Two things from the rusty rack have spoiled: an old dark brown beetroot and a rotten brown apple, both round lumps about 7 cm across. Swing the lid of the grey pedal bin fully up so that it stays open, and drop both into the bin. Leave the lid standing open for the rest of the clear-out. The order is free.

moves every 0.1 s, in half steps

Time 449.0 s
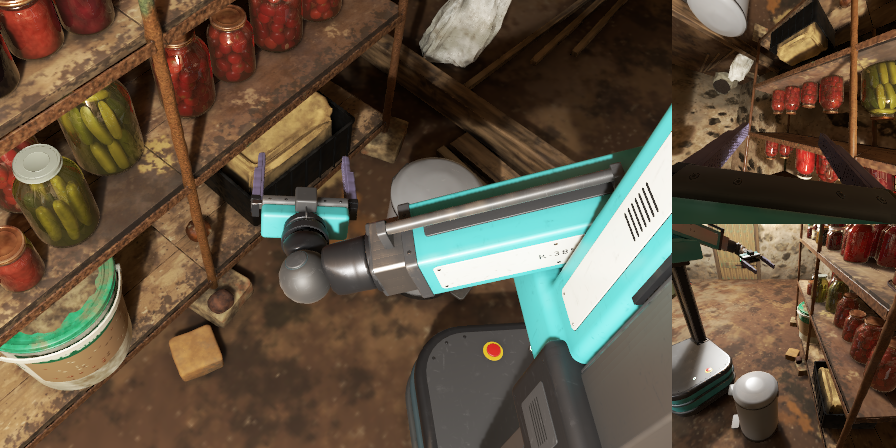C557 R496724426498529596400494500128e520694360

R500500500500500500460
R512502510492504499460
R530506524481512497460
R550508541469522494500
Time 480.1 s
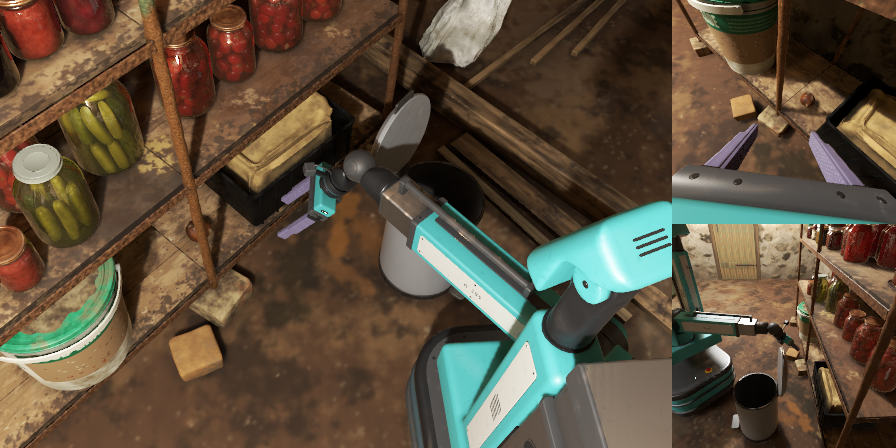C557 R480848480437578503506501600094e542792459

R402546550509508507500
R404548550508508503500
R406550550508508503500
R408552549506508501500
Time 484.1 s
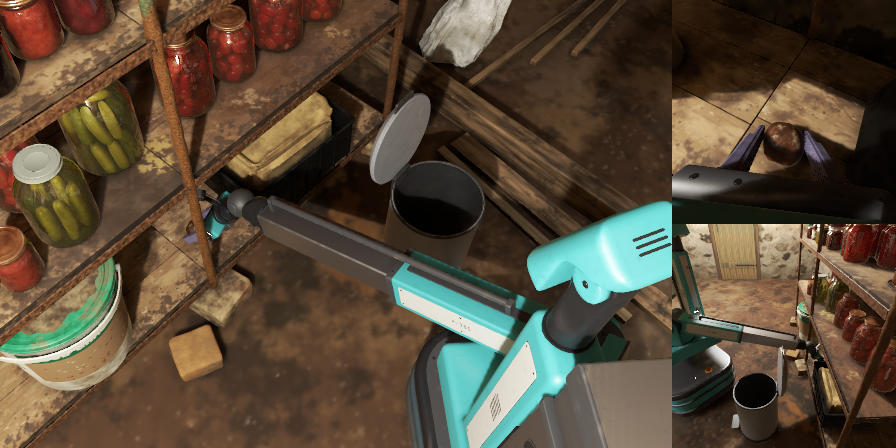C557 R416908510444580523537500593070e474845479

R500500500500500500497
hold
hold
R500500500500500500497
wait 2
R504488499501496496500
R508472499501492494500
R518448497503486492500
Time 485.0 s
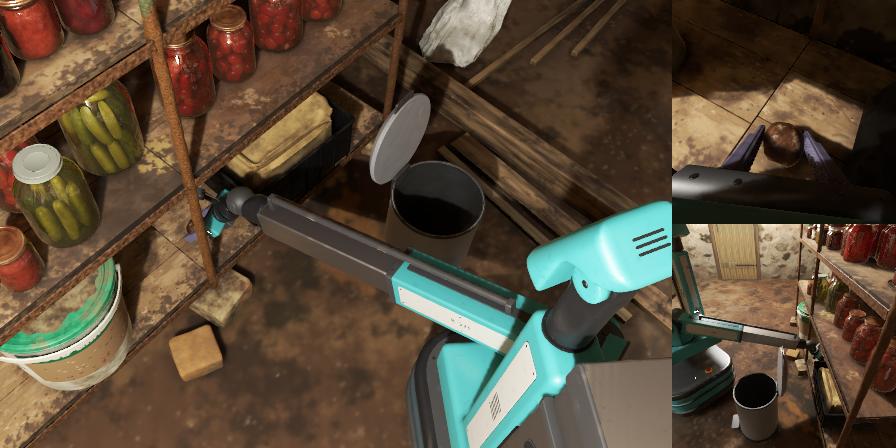C557 R417905509445581522534498594069e474842480

R532434495505482491500
R549418487505480493500
R562414479504480497500
R571412474502484502500
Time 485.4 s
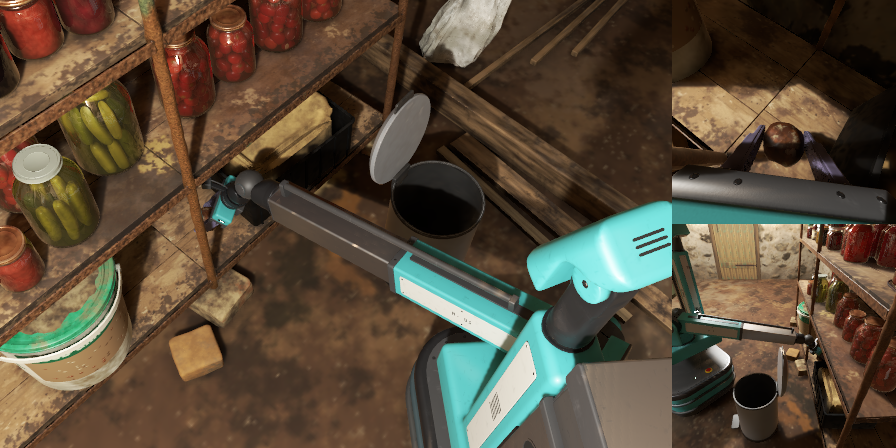C557 R426890507446583517521494598069e483827480

R575418471501488504500
R578424465501490504500
R581428462499492504500
R583432460497494505500
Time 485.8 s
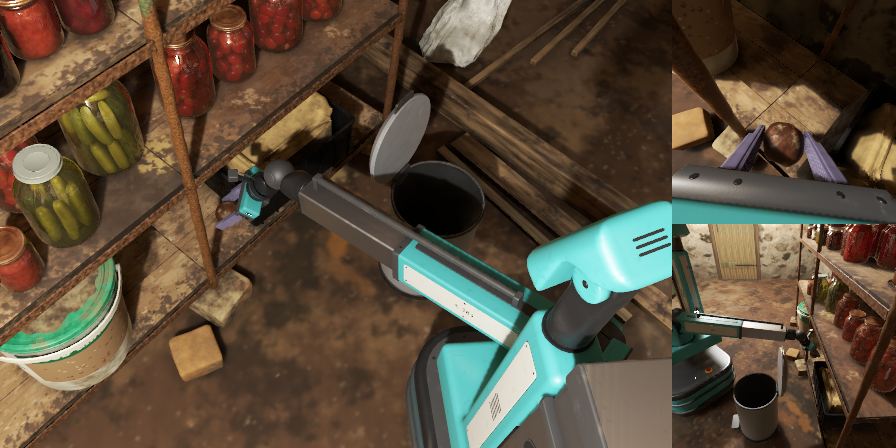C557 R443873500443581513514494599069e501813474

R583436458497494505500
R585438458496496503500
R589440457496498501500
R589442459496498501500
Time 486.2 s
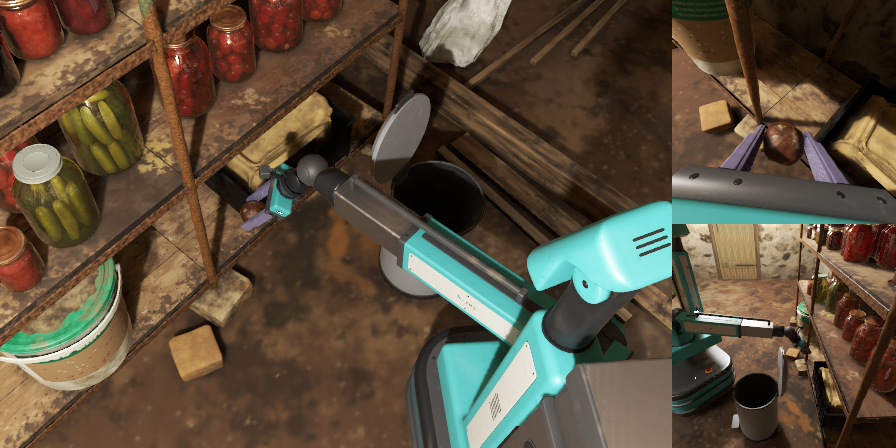C557 R461860490441580509511497599069e520802466

R591444459494498499500
R593446456493498497500
R595448458493498495500
R596450462493498495500
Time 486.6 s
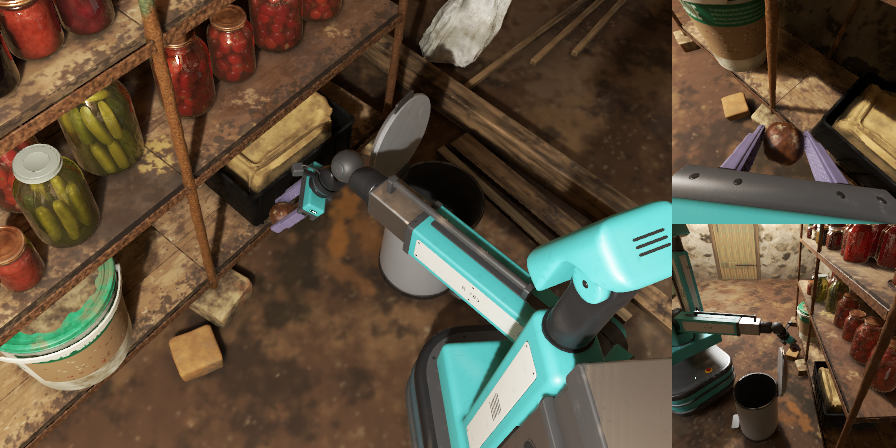C557 R481849481442581505510500600069e538791459

R598452464493498493500
R602454467491498491500
R605458473490498489500
R608464481488498490500
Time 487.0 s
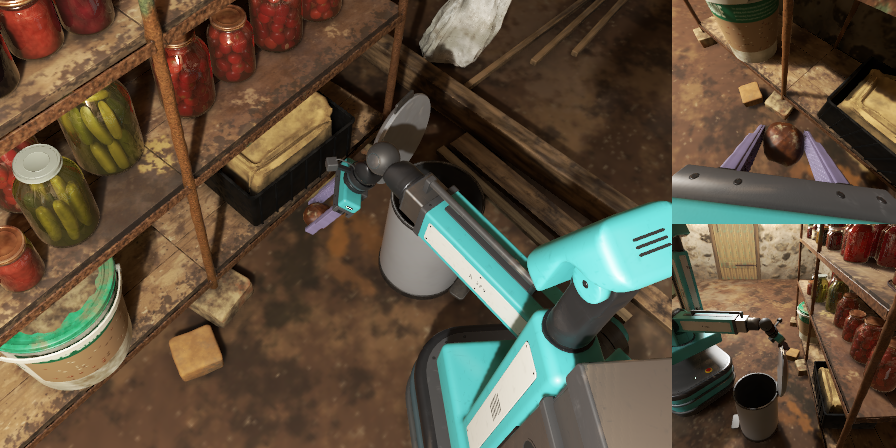C557 R502839474446584500509506599069e555782454

R611470486488496490500
R613478500487496492500
R613488512487496492500
R611498527489496495500
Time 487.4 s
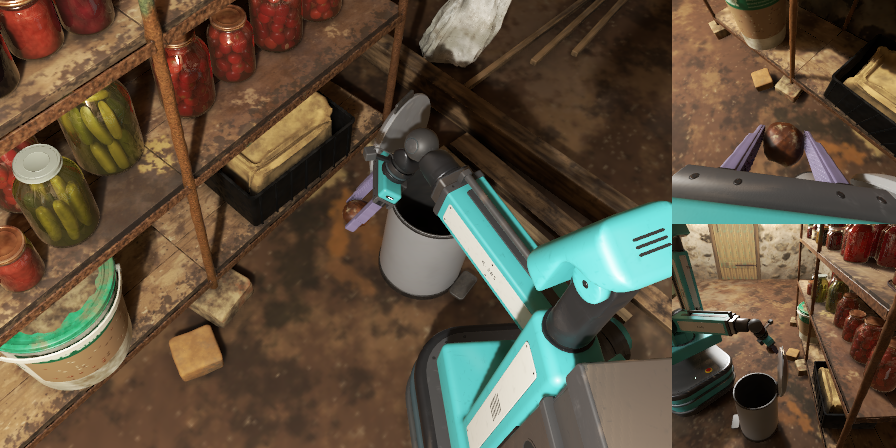C557 R525834473451587491507514599069e572776457

R608508535492496499500
R604518546495498505500
R600526552499500508500
R595534555503500510500
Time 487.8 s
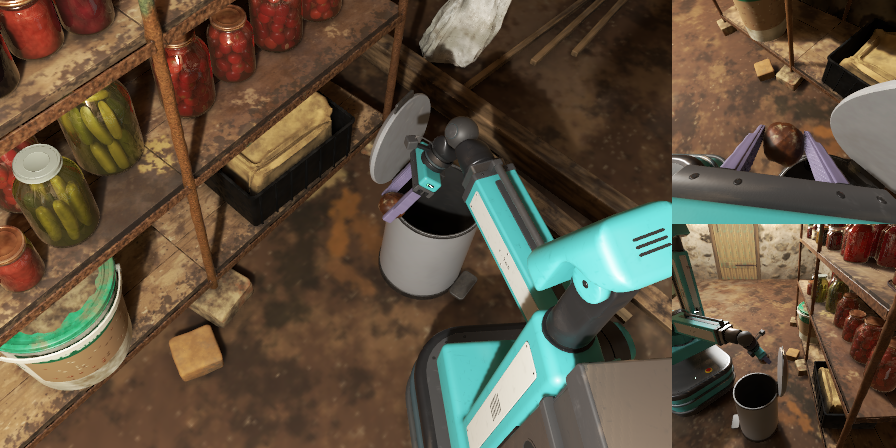C557 R548837481448584487504518598069e591780467

R589540556507502509500
R585550557509504509500
R579558555511506508500
R572570552513506508500
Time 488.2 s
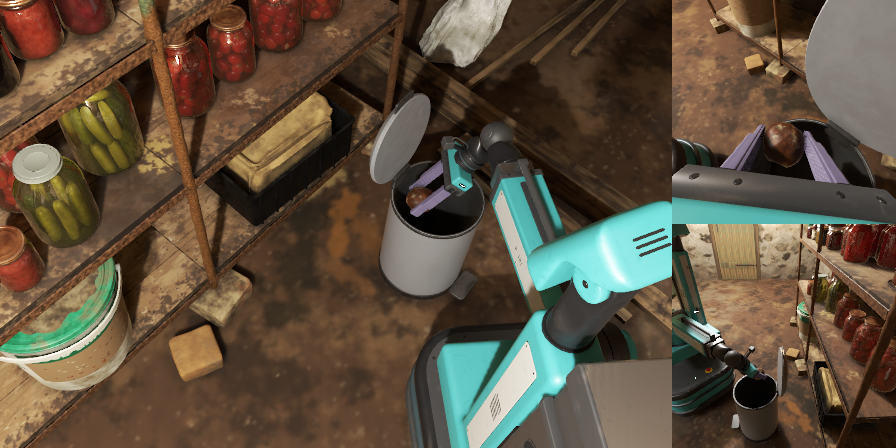C557 R566848493441581493505512599069e610791473

R563578546513506508500
R550582537513506506500
R536578529513506504525
R523562519510504503500
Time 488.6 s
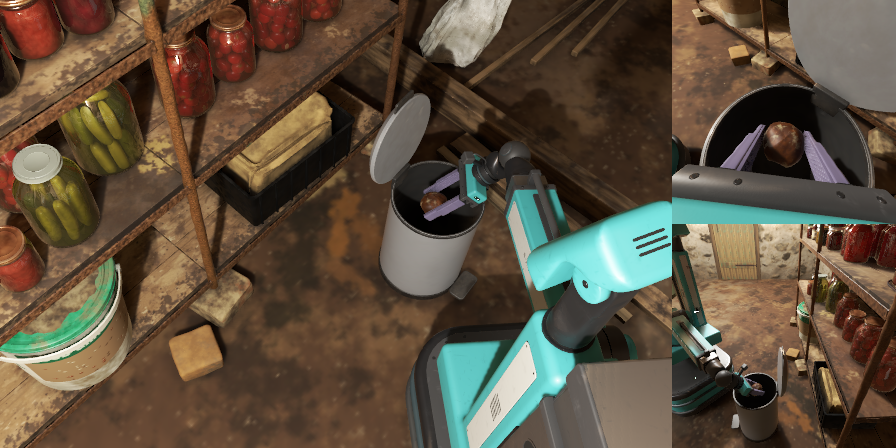C557 R576864501437577503509503600069e621806474

R514542512506502501500
R507522507504502499500
hold
hold
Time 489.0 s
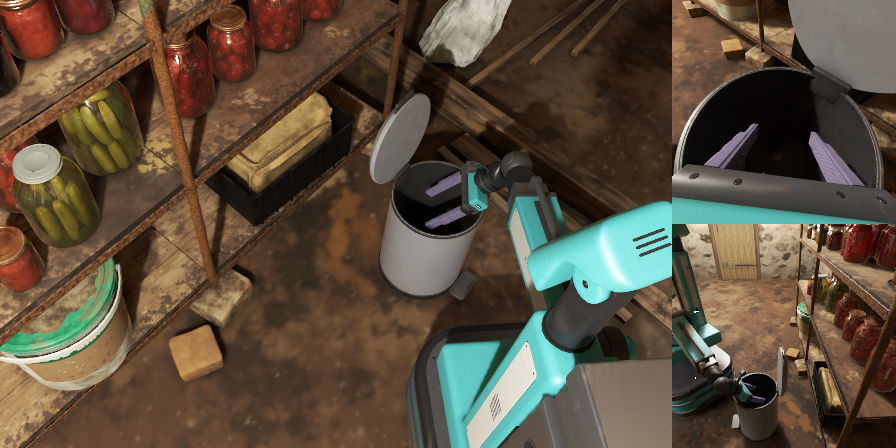C557 R578870503436577507510500599094e623811474

hold
hold
hold
hold
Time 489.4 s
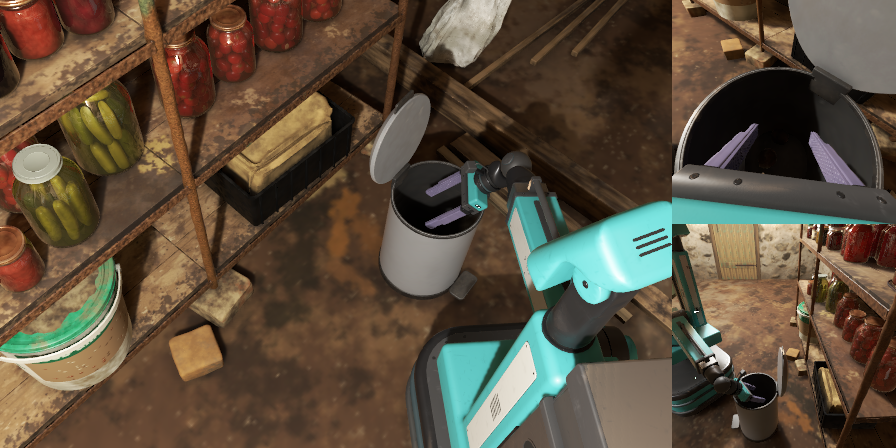C557 R578870503436577507510500599094e623811473

hold
hold
hold
hold
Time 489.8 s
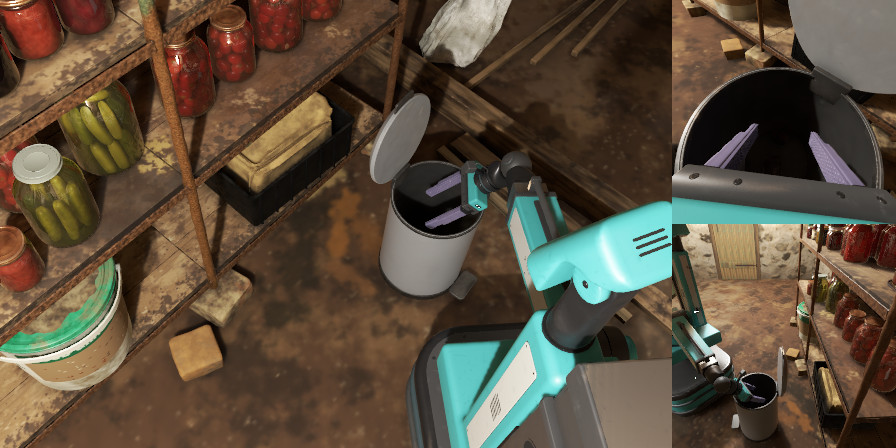C557 R578870502436577507510500599094e623811473

hold
hold
R508476499501500504500
R516450498501500506500
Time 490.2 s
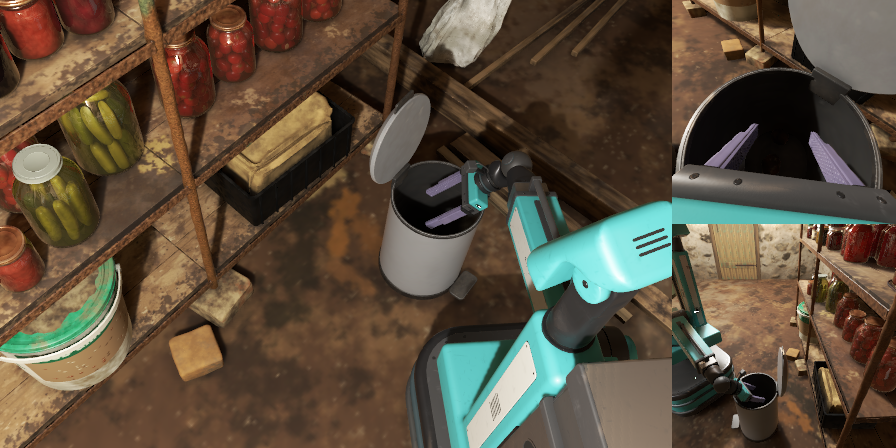C557 R579868502436576507510500599094e624810473

R526426498501500508500
R534414497499500508500
R542408496
R544408496
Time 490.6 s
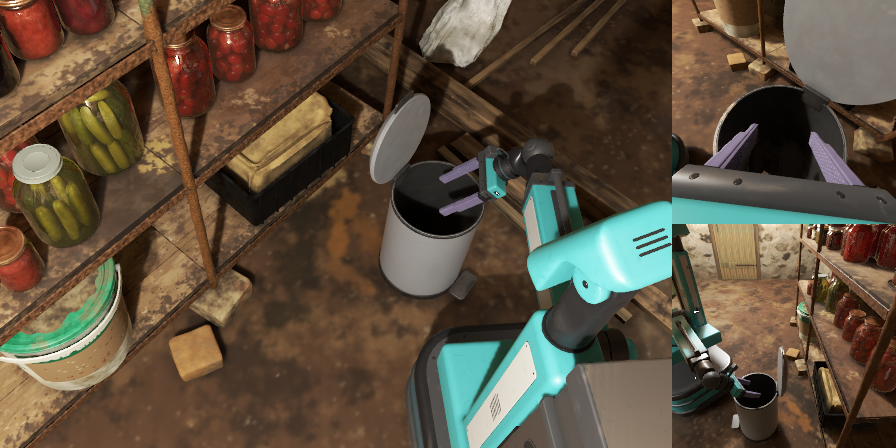C557 R586851502432573507510500599094e631798472

R544414496500500498500
R540426496499500494500
R532442497499500492500
R524458499499500494500
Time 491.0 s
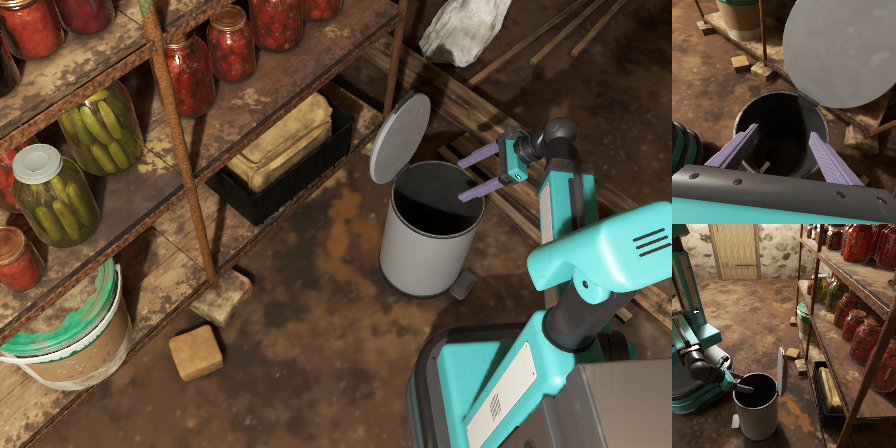C557 R594835501435576507511500599094e636784471

R512478498
R504494499500498498500
hold
R498500500500500500500
